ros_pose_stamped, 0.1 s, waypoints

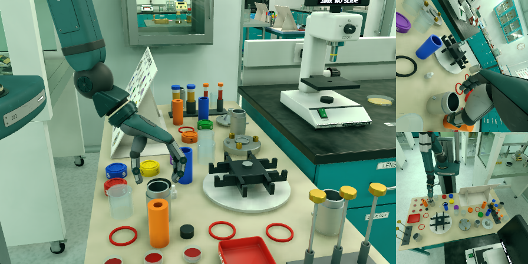R 465 -87 109, 4 -28 -96, 99 15 0, 60, tips 15 10 125, 21 85 126, 4 85 125. Base. Camera 554 -738 485, 0 92 -39, 100 0 0
pose: {position: {x: 0.4652, y: -0.0869, z: 0.1086}, orientation: {x: 0.647, y: 0.750, z: -0.092, w: 0.108}}
gripper: {position: 0.0603}
thumb: {thumb_x: 0.0150, thumb_y: 0.0101, thumb_z: 0.1245}
index: {index_x: 0.0211, index_y: 0.0853, index_z: 0.1258}
middle: {middle_x: 0.0042, middle_y: 0.0854, middle_z: 0.1254}
base: {forward: 0.0000, left: 0.0000, turn_left: 0.000}

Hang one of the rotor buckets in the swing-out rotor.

pose: {position: {x: 0.4662, y: -0.0868, z: 0.0955}, orientation: {x: 0.646, y: 0.750, z: -0.091, w: 0.107}}
gripper: {position: 0.0564}
thumb: {thumb_x: 0.0150, thumb_y: 0.0151, thumb_z: 0.1245}
index: {index_x: 0.0211, index_y: 0.0823, index_z: 0.1258}
middle: {middle_x: 0.0042, middle_y: 0.0804, middle_z: 0.1254}
base: {forward: 0.0001, left: 0.0000, turn_left: 0.000}
